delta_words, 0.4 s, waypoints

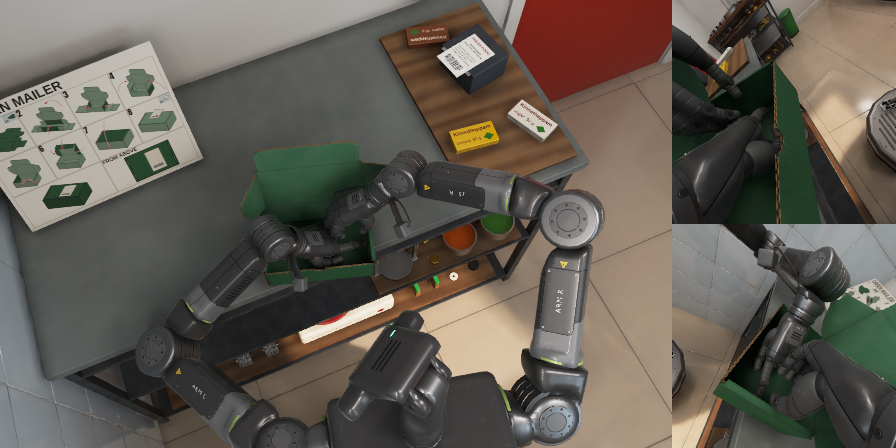R -17 1249 549, 0 100 0, -99 0 -12, 28, tips 15 24 125, 21 67 125, 4 67 125, -12 68 122, -27 70 110. L -86 1339 510, -8 100 -4, -90 -9 -42, 0, tips 32 -83 87, 17 -146 93, 5 -40 64, -10 -38 59, -22 -37 54. Base. Camera 2191, -4 91 41, 100 4 0

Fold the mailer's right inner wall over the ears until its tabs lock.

R right 13 up 19 away 7 tipaway 0 close 2t500501500i500500500m500500500r500500500l500500500 L down 1 tipaway 0t500500500i516499499m500500500r500500500l500499501 B500500500
